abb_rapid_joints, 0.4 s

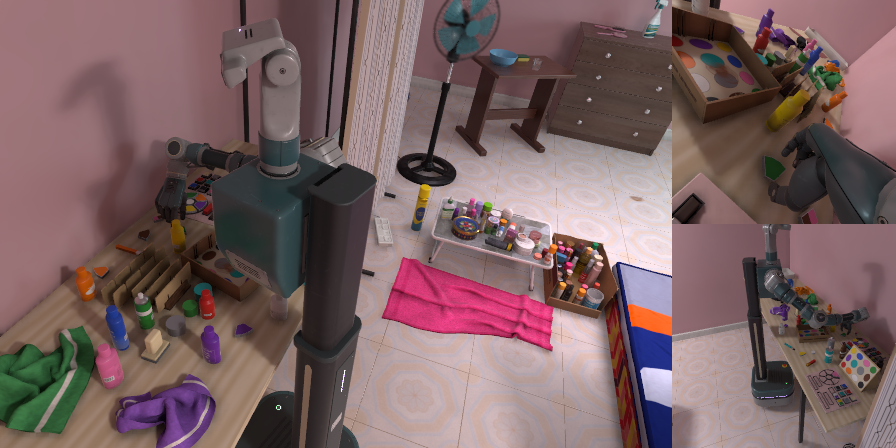R joints 50 25 -42 56 82 -96 -98, 565 -147 36, -1 -1 -100, -42 91 0, 27, tips 15 18 124, 15 76 126, 7 44 74, -10 40 66, -22 39 60. Torso joints 700. Base. Camera -438 600 988, 40 -68 -61, -82 -56 9
MoveAbsJ [49.8,25.5,-41.7,55.8,81.7,-96.2,-98.3], vmax, fine, tool0;
g_MoveTo 26.7;
Set_thumb [14.6,18.2,124.3];
Set_index [15.0,76.1,125.7];
Set_middle [6.5,43.7,74.1];
Set_ring [-9.5,40.0,66.0];
Set_little [-21.7,38.8,59.6];
Set_torso [700.3];
Set_base [0.0,0.0,0.0];

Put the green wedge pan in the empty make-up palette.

MoveAbsJ [49.5,25.5,-41.7,56.0,81.7,-96.0,-99.0], vmax, fine, tool0;
g_MoveTo 26.8;
Set_thumb [14.7,18.0,124.3];
Set_index [15.0,76.4,125.7];
Set_middle [6.5,43.7,73.4];
Set_ring [-9.6,40.0,66.0];
Set_little [-21.6,38.8,59.6];
Set_base [-0.1,0.1,0.0];
